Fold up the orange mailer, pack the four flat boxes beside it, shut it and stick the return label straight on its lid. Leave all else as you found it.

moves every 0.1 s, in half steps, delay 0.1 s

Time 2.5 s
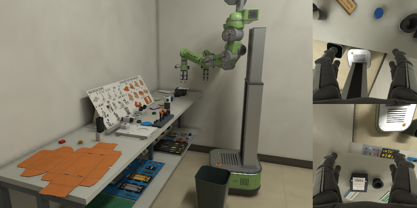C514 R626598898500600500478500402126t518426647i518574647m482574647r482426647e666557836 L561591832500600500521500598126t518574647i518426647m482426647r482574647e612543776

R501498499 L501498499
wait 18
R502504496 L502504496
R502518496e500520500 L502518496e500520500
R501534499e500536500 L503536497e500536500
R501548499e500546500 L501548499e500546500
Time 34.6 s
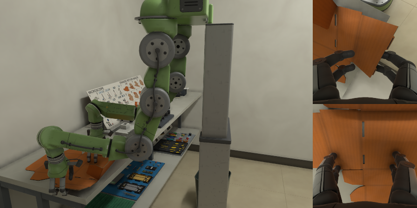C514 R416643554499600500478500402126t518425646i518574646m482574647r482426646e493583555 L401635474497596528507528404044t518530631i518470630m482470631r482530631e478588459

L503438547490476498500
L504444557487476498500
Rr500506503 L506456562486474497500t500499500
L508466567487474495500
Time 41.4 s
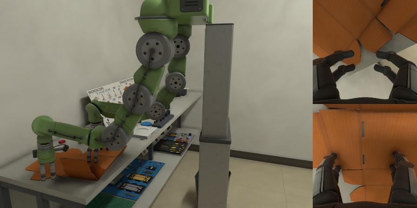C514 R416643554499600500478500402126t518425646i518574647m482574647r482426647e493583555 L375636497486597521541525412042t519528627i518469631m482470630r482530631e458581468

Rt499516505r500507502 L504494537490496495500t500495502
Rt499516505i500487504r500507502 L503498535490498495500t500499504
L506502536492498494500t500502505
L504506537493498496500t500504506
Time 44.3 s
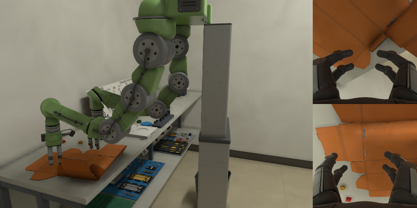C514 R420626555500600500471500404108t518426647i518551647m482550646r482448646e496581555 L382627509493599509533511406060t519537638i518461640m482462639r482539640e457579475

R523494501500526500500i500488490m500487488r500512491 L550490527492536497500t500506505i500498503
R525498501501526499500i500487485m500487486r500513485 L550490524490538495500t500501501
R527502502500526500500t500505501i500493494m500493495r500508494 L549492526490538495500
R530504502500526500500t500521502i500488498m500490499r500512498 L546496526493536496500
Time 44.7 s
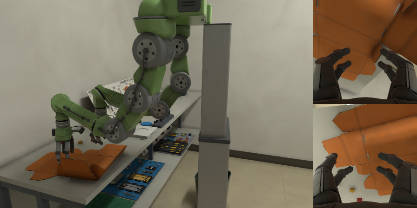C514 R425625555499600500453500412091t518426647i518534635m482533634r482466635e501582555 L392625515497600504506504400070t518543646i518457645m482457645r482543645e461580478

R530506502499528499500t500510500i500499497m500499497r500501497 L540516523494536497500
R530506502499526499500t500509499i500499496m500499496r500501495 L533544518494536497500
R530506502500526500500t500507498i500502496 L522566512497526497500
R531506504501526499500t500513499r500500498 L508576506500514500500
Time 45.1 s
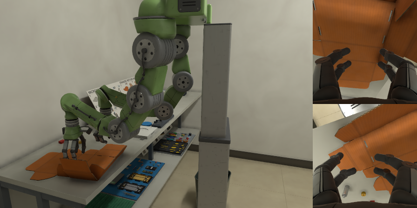C514 R432626556500600499434499424071t518443647i518530631m482530631r482470631e507584555 L400633520500600500479500402069t518542645i518457645m482457645r482543645e464581479

R530504502501526499500t500509499 L503570500501506501500
R530504502500526500500t500504500 L501556499
R530504502500526500500t500499500 L501542499
R531506501500526500500t500498500 L501536499
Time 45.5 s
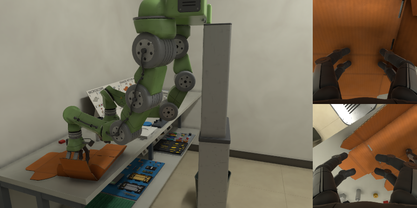C514 R437627557500600500423500437062t518452646i518530631m482530631r482470630e512585555 L400643520500600500476500403069t518543645i518458645m482457645r482543645e465582478

R530508502500526500500t500492501i500494498m500494497r500506498 L504538496
R525510504499526499500t500486500i500499500m500500499r500500501 L503540494
R521508505499526499500t500493500i500501500m500501500r500499500 Li500498502m500498501r500498501
R521508505501526499500t500501499i500503501r500497501
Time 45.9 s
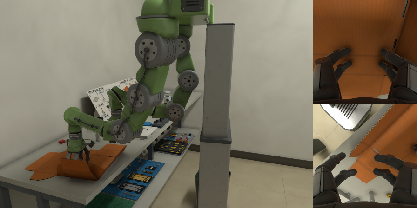C514 R445628557499600499411499455072t518440647i518528630m482528630r482472631e519586555 L400643521499600500476500403069t518544645i518459644m482459644r482545644e464582479

R523508504501526499500t500504500 Li500497503r500497502
R523506504499526499500 Lt500498501m500497502
R516506502499518499500 Li500496503m500496502r500496502
Rt500498501i500499500m500499500r500501500 Lt500497501
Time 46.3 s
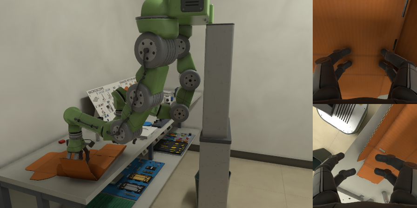C514 R450629558499600500404499470070t518444647i518530631m482530630r482470631e524586554 L400643521499600501476500403069t518544645i518459644m482459645r482545645e464582479

Rt500501502i500490496m500490496r500510496 Li500495502
Rt500512503i500481492m500481492r500519492 Lm500495501r500496502
Rt500521502i500478490m500478490r500522490 Li500495502r500495502
Rt500519500i500486494m500486494r500514494 Li500494502m500495501
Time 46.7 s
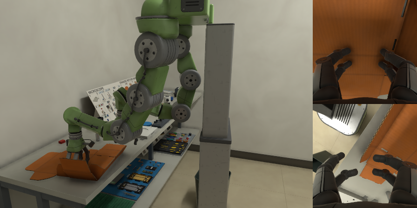C514 R451629557499600500404499472044t518454650i518514624m482514624r482486624e524586554 L400643521499600501476500403069t518543645i518458645m482458645r482544645e464582479

Rt500480497i500516507m500516507r500484507
R489504502t500478497m500521509r500479509 Lt500497500
R486504502t500485497 Li500494502m500494500
R489504502
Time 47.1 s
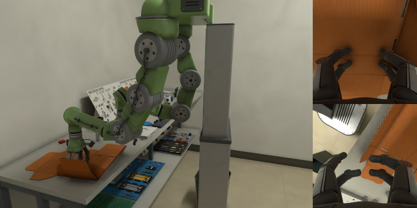C514 R450629557499600500404499472069t518441648i518525630m482525630r482475630e523586554 L400643521498600501476500403069t518543645i518458645m482458645r482544645e465582479

Li500494502
R494502503500502500500 L504540496i500494502
Rt500496502i500495498m500495498r500505498 Li500493503r500495502
Rt500505503i500486494m500486494r500514494 Lm500498501
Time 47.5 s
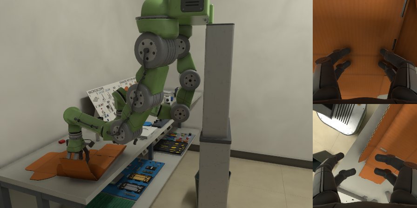C514 R450629558499600500404499472071t518441647i518529630m482529630r482471630e523587554 L400643520499600501476500403069t518543645i518458645m482454645r482544645e465582479

Rt500518503i500478490m500478490r500522490
Rt500522501i500482491 Lm500500501
Rt500517499i500490496m500490496r500510496 Li500492502
Rt500475496i500519508m500519508r500481508 Lm500501500
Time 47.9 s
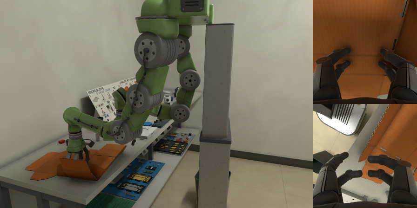C514 R450629558499600500404499472030t518462649i518508621m482508621r482492621e523587554 L400643521499600501476501403069t518543645i518458645m482454646r482544645e465582479

Rt500476497 Lm500502500
Rt500486497m500519507 Li500491502r500494501
Rt500501499 Lm500503500
hold
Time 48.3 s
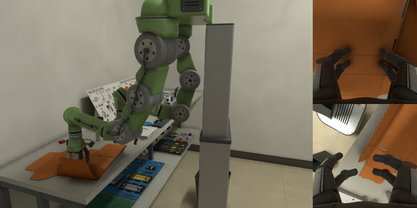C514 R450629558499600500404499472071t518441647i518528630m482528630r482472630e523587554 L400643521499600501476501403069t518543645i518458645m482454646r482544645e465582479

Lm500504500
Rt500499500 Lt500498500i500490502
Rt500499502i500491497m500491497r500509497 Lm500505500
Rt500510504i500482493m500482493r500518493
Rt500521503i500478490m500477490r500522490 Lm500504499r500493502
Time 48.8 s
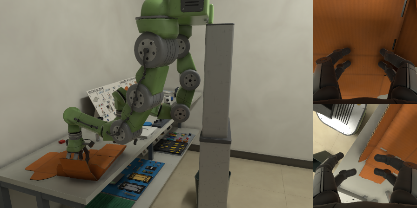C514 R450629558499600500404499472055t518447650i518518626m482518626r482482626e523587554 L400643520499600501476501403069t518543645i518458645m482457646r482544645e465582479

Rt500521500i500485493m500484493r500515493
Rt500515498i500494498m500493498r500506498 Li500490502
Rt500508498i500500502m500500502r500500502 Lt500499500m500499500
Rt500473497i500522509m500523509r500478509 Li500489502m500498501
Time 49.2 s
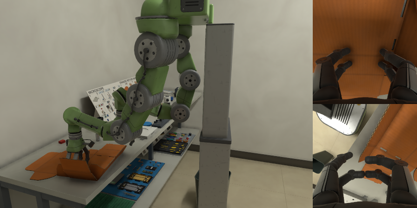C514 R450629558499600500404499472027t518465649i518508622m482508622r482492622e523587554 L400643520499600501476501403069t518542645i518458645m482459645r482543645e465582479

Rt500476498m500522508
Rt500482498
hold
Lm500499500
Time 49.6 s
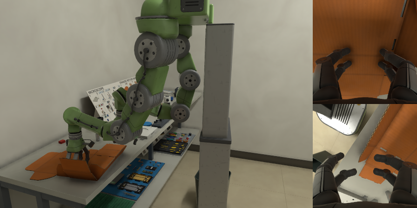C514 R450629558499600500404499472071t518442647i518529630m482529630r482471630e523587554 L400643520499600501476501403069t518542645i518458645m482458645r482543645e465582479

Rt500499500 Lt499500500
Rt500496501i500496499m500496499r500504499
Rt500504503i500487495m500487495r500514495
Rt500517504i500479491m500479491r500521491 Li500488501
Rt500522502i500481491m500481491r500519491
Rt500518499i500489495m500489495r500511495 Lt500501500
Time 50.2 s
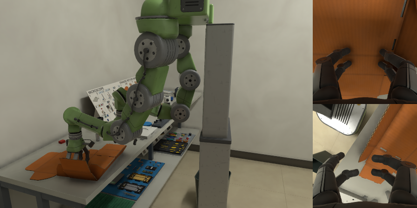C514 R450629558499600500404499472047t518451650i518515624m482514624r482486624e523587554 L400643520499600501476501403069t518542645i518457645m482457645r482543645e465582479

Rt500511497i500497500m500497500r500503500 Lm500499500
Rt500506498i500501503m500501503r500499503
Lt501501501i500488502
Rt500471498i500521508m500522508r500478508
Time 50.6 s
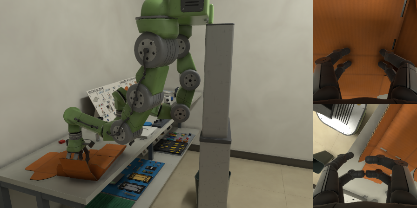C514 R450629558499600500404499472026t518467648i518509624m482509624r482491624e523587554 L400643520498600501476500403069t518542645i518457645m482457645r482543645e465582479

Rt500475499i500521507m500521507r500479507 Lt501501500
hold
Li500487502m500498500
Lt500501500
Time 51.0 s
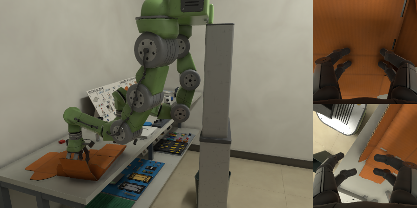C514 R450629558499600500404499472071t518442647i518529630m482529630r482471630e523587554 L400643520498600501476500403070t519543645i518457645m482457645r482543645e465582479

Rt500498500
Rt500498502i500491497m500491497r500509497
Rt500510504i500482493m500482493r500518493 Lm500501500
Rt500521503i500477489m500478489r500522489
Rt500521501i500485493m500485493r500515493
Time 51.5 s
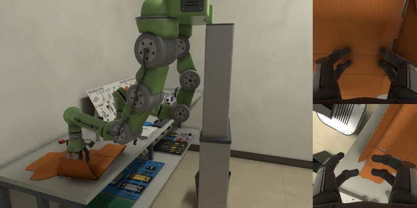C514 R450629558499600500404499472048t518450651i518514624m482514624r482486624e523587554 L400643520498600501476500403070t519543645i518457645m482456645r482543645e465582479

Rt500515498i500494498m500494498r500506498
Rt500508497i500500502m500500502r500500502
Rt500504498i500502503r500499503 Lt499501500
Ri500501501
Rr500500501 Li500486502
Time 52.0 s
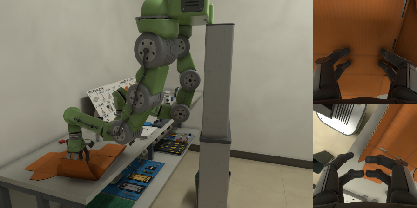C514 R450629558499600500404499472026t518466648i518508623m482509623r482492623e523587554 L400643520499600501476501403070t519543645i518457645m482457645r482543645e465582479

Ri500499500r500501499
hold
hold
Lt500499500
hold
Lt501499500
hold
hold
Lr500494501
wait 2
Li500486503r500495502
Lt500499501
hold
Lt499499501
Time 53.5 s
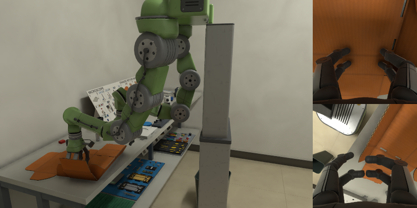C514 R450629558499600500404499472026t518466648i518508623m482509623r482492623e523587554 L400643520499600501476501403069t518543646i518457646m482457645r482543645e464582478

Lt499499500
hold
Rt500468499i500524508m500523508r500476508 Li500485501
Rt500473499 Lt500499500
Rt500482498m500520506
Rt500498498 Li500485501
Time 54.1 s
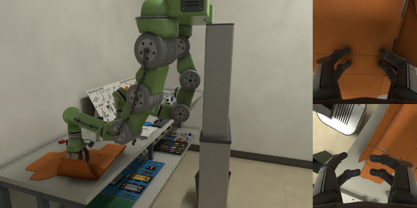C514 R450629558499600500404499472073t518441647i518529631m482529631r482471631e523587554 L400643520499600501476501403069t518542645i518457646m482457645r482543645e464582478

Rt500500499
hold
Rt500495502i500496499m500496499r500504499 Li500485501
Rt500504504i500487496m500486496r500513496
Rt500518503i500479491m500478491r500521491
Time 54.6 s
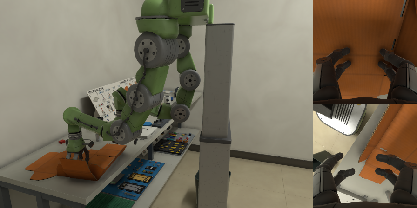C514 R450629558499600500404499472073t518439649i518528630m482528630r482472630e523587554 L400643520499600501476501403069t518542645i518457646m482457645r482543645e464582478

Rt500524501i500480491m500480491r500520491
Rt500520499i500488495m500488495r500512495
Rt500513497i500496500m500497500r500503500 Lt500500499i500485500
Ri500501502m500501502r500499502 Lr500496501
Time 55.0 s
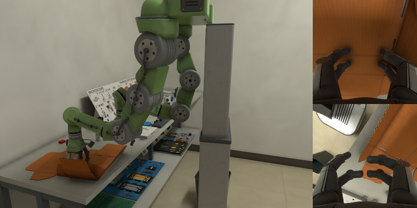C514 R450629558499600500404499472029t518465649i518509623m482509623r482490622e523587554 L400643520499600501476501403069t518542645i518457645m482457645r482543645e464582478

Rr500499502
Ri500501501 Li500485501r500496502
Lt500500501
Rm500499500
Ri500499500
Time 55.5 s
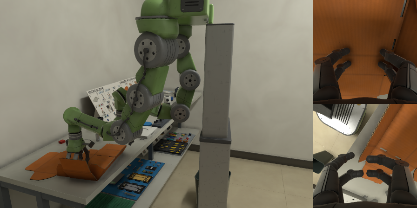C514 R450629558499600500404499472027t518468647i518511625m482510624r482489624e523587554 L400643520498600501476500403070t518543645i518457645m482457645r482543645e465582478

hold
Li500485502
hold
Lt501501501m500500501
hold
Lr500496503
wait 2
Lr500497502
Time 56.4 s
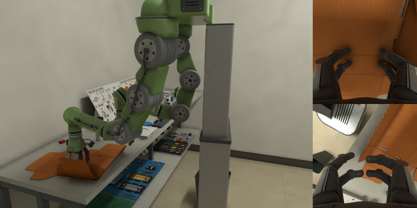C514 R450629558499600500404499472026t518468647i518510624m482510624r482489624e523587554 L400643520498600501476500403070t519543646i518457645m482457646r482543646e465582479

hold
Li500484502
Lt500500499
Lr500497501
Lt499500499i500484501
Lm500499499
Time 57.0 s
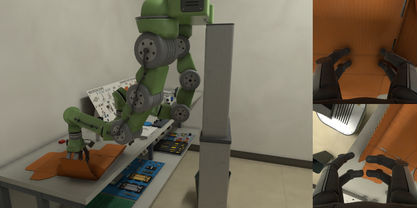C514 R450629558499600500404499472026t518468647i518510624m482510624r482489624e523587554 L400643520499600501476501403070t519543645i518457645m482457646r482543645e465582478

Li500483501
hold
Lt500500501
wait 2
Lt501500500m500501500
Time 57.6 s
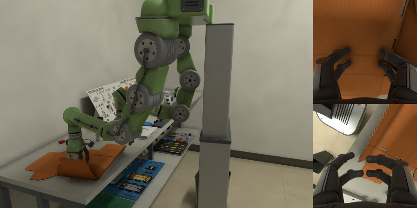C514 R450629558499600500404499472026t518468647i518510624m482510624r482489624e523587554 L400643520499600501476501403070t519543645i518457645m482457645r482543645e464582479

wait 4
Lt500500501
Lr500498503
hold
hold
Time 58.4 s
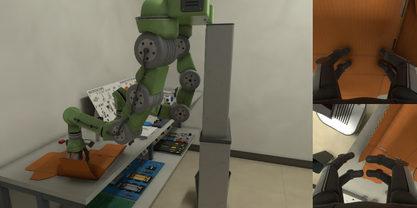C514 R450629558499600500404499472026t518468647i518510624m482510624r482489624e523587554 L400643520499600501476500403070t519543646i518457645m482457645r482543645e464582479

Lr500498502
hold
Lt499500500
Ri500501501m500501501r500500501
Rt500495500i500511510m500511510r500490510
Rt500486500i500525518m500525518r500476518 Lt500500499i500483500
Rt500481500i500535519m500536519r500465519 Lr500499501
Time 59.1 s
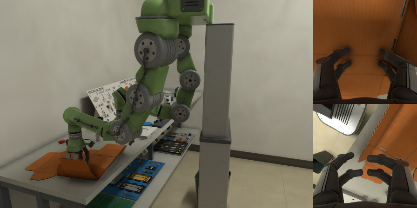C514 R450629558499600500404499472041t518463647i518520634m482520634r482480634e523587554 L400643520499600501476500403070t518543646i518457645m482457645r482543645e465582479

Rt500485499i500528511r500472511
Rt500490500i500520505m500520505r500480505 Li500483501r500499502
Rt500497499
Rt500500499
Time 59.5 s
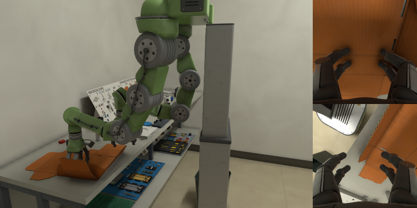C514 R450629558499600500404499472087t518447648i518550647m482550646r482450646e523587554 L400643520499600501476500403070t518543645i518457645m482457645r482543645e465582479

Lt500500501
hold
hold
hold
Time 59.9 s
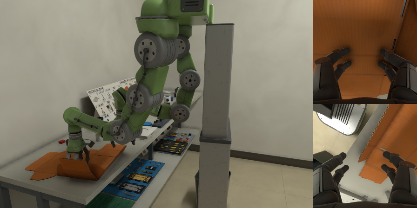C514 R450629558499600500404499472087t518448647i518551647m482552647r482449647e523587554 L400643520499600500476500403070t518543645i518457645m482457645r482543645e465582479

Li500483502
Lm500500501
Rt500507500i500497500m500496500r500504500
Rt500512494i500491498m500490497r500509497
Rt500513491i500489494m500488493r500512493
Rt500508493i500488490m500487489r500513489
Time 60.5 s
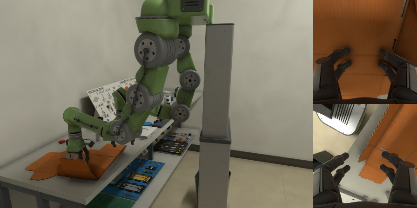C514 R450629558499600500404499472068t518460642i518543645m482542644r482457644e523587554 L400643520499600501476501403070t518543645i518457645m482457646r482543645e464582479

Rt500506493i500487486m500488487r500513487 Li500482501
Rt500505493m500496493r500504493
Rt500507493i500496494m500497495r500503495
Rt500505498i500501501m500501500r500499500 Lm500499499
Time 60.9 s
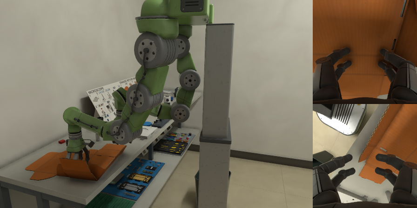C514 R450629558499600500404499472046t518469632i518531631m482532632r482468632e523587554 L400643520499600501476501403070t518543645i518457645m482457646r482543645e465582479

Rt500503504i500493498m500491496r500509496
Rt500495504i500499499m500498499r500502499
Rt500500497
hold
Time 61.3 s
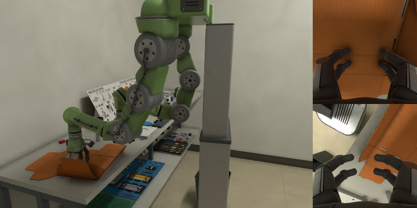C514 R450629558499600500404499472044t518470631i518530631m482529631r482471631e523587554 L400643520499600501476501403070t518543645i518457645m482456645r482543645e464582479

Lm500500501
Rr500499500 Lt501500500i500481501
hold
Lm500501500r500499503
hold
R493516501
R484552504500500497500 Lt499500500
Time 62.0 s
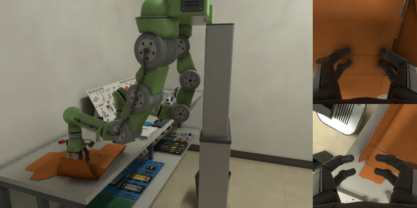C514 R449630558499600500404499472044t518470631i518530631m482530631r482470631e523587554 L400643520498600501476500403070t519543645i518457645m482457645r482543645e465582479

R474580505500498497500 Lr500500502
R464578509499496499500
R454560513500492500500
R446532515500484500500
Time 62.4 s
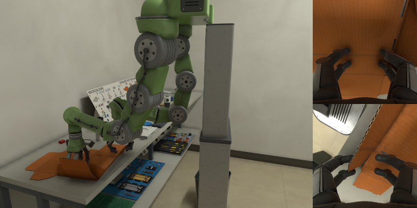C514 R442645559501600500405501468044t518470631i518530631m482530631r482470631e519589555 L400643520498600501476501403070t518543645i518457645m482457645r482543645e465582478

R443508512500474500500
R449492498500458500500
R459486486500444500500
R467486476499438501500
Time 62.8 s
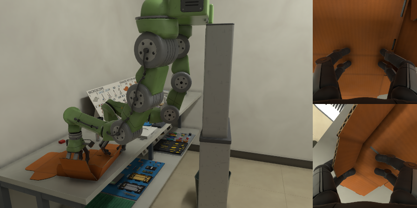C514 R433643558501600500421501438045t518469631i518530631m482530631r482470631e509588555 L400643520499600501476501403070t518543645i518457645m482457645r482543645e465582478

R473488471499438501500t500502499
R479490465499438499500
R480492461499438499500
R484494457500440500500t501502499
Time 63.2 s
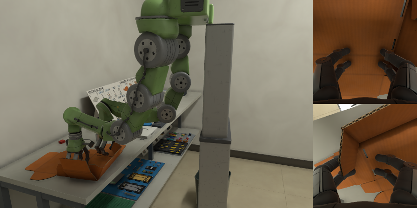C514 R430641551500600500452500412045t518469631i518530631m482530631r482470631e505587554 L400643520499600501476501403070t518543645i518457645m482457645r482543645e465582478

R489498450500448500500t501502499 Li500480501
R495504445499462499500 Li500480500
R502512443499482499500t500503499 Lt501499500
R513522447499506499500
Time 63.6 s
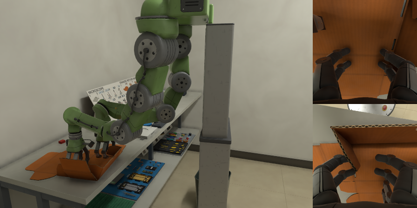C514 R429641540500600500479500402044t519470631i518530631m482530631r482470631e504586552 L400643520499600501476500403070t518543645i518457645m482457645r482543645e465582479

R518526458499520499500 Lr500501502
R511518479499516499500
hold
hold
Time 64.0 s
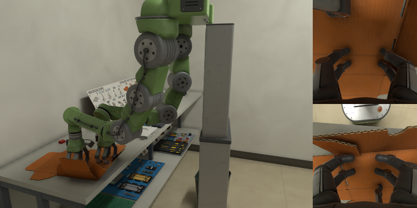C514 R432644534500600500470500405043t519471630i518530631m482530631r482470631e506587551 L400643520499600501476500403070t519543645i518457645m482457645r482543645e465582479

Rt499500501 Lt499500500
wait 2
R497506503
Rt500500502
Rt500499502
Lr500502502
R491500520500492500500
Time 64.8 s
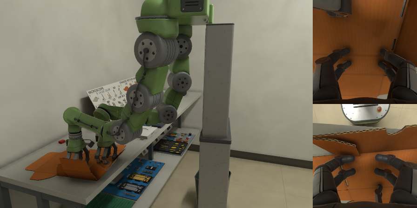C514 R432644534501600500470500405043t518471630i518530631m482530631r482470631e506587551 L400643520499600501476500403070t518543645i518457645m482457645r482543645e465582479

R479488545500480500500
R477484560499486501500t501499501
R484490562500508500500
R497494558500526500500t500500499 L507524496
